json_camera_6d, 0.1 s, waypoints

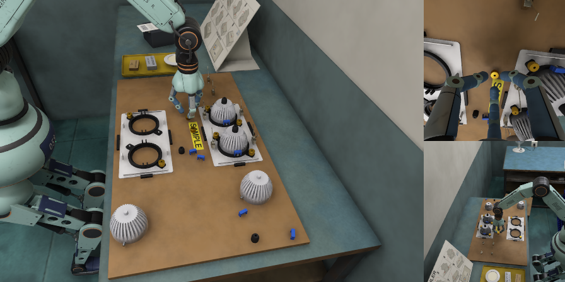R -76 -98 954, -5 73 68, 98 17 -12, 26, tips 0 -21 146, 19 10 146, -18 11 146. Base. Camera 637, 4 -73 -69
{"arm": {"position": [-0.076, -0.098, 0.954], "rotation": [0.203, -0.662, 0.721, 0.978, 0.173, -0.116], "gripper": 0.026, "thumb": [0.000, -0.021, 0.146], "index": [0.019, 0.010, 0.146], "middle": [-0.018, 0.011, 0.146]}, "base": [0.000, 0.000, 0.000]}

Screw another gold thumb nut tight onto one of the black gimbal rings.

{"arm": {"position": [-0.077, -0.096, 0.956], "rotation": [0.201, -0.664, 0.720, 0.979, 0.170, -0.116], "gripper": 0.026, "thumb": [0.000, -0.021, 0.146], "index": [0.019, 0.010, 0.146], "middle": [-0.017, 0.010, 0.146]}, "base": [-0.001, 0.000, 0.000]}
